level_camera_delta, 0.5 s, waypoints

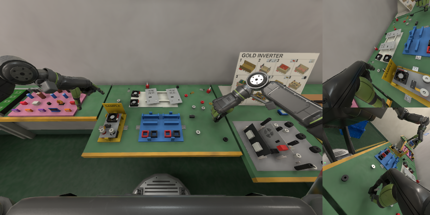R 285 457 312, 1 100 0, -97 1 -25, 7, tips 15 30 124, 16 61 125, 7 44 65, -10 41 59, -22 41 53. L -319 354 344, 1 100 0, -57 0 -82, 72, tips 15 12 123, 15 -105 124, 6 -44 75, -10 -40 66, -21 -39 60. Base. Head 0 50. Camera 501, 0 77 64, 100 0 0

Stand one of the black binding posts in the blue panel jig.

R401491467499428500493t501507498i501493498m500501500r500501499l500500500 L500500500500500500499t500500500i500500500m500500499r500500500l500500500 B500500500
